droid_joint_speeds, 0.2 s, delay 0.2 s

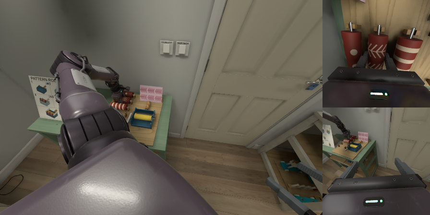R joints 7 55 7 136 -64 11 -110, 406 -94 344, 31 85 -42, 94 -35 -2, 110. L joints -15 94 -36 58 -32 23 -154, 273 767 44, 16 13 -98, -74 -65 -20, 47. Torso joints 740. Base. Camera 102 64 689, 42 52 -75, 78 -63 0

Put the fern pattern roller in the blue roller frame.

[-0.02, 0.00, 0.01, 0.00, 0.00, 0.01, -0.01, 0.00, 0.03, 0.29, -0.35, 0.23, 0.31, 0.14, 0.37, 0.66, 0.001, 0.000, 0.000, 0.00]
